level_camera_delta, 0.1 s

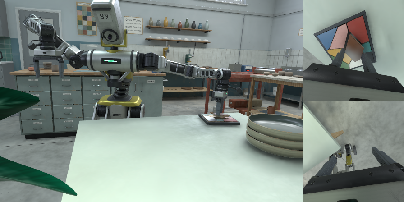R -492 101 972, 0 100 0, -99 0 10, 110. L 383 284 1063, -1 100 0, -52 -1 -85, 50. Base. Camera 341, 1 21 98, 100 -3 0

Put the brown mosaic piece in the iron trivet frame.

R500500500 L506506502500500499490
